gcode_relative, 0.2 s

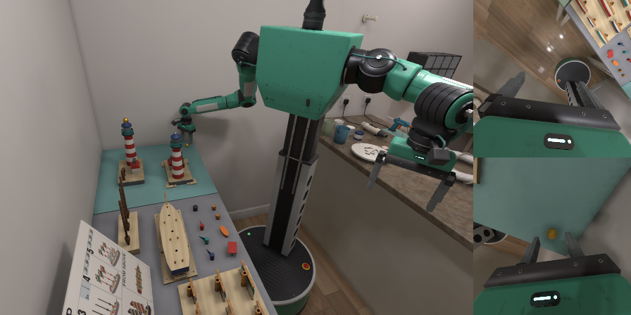R 4 -691 43, 1 -1 -100, 3 -100 1, 53. L 442 421 450, 0 0 -100, 0 -100 0, 110. Base. Camera 1039 357 782, -73 -47 -50, -57 82 7

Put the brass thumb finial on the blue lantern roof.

T1 G91 G1 X0.6 Y0.2 Z-7.4 A0.0 B0.0 C0.0 S39.8
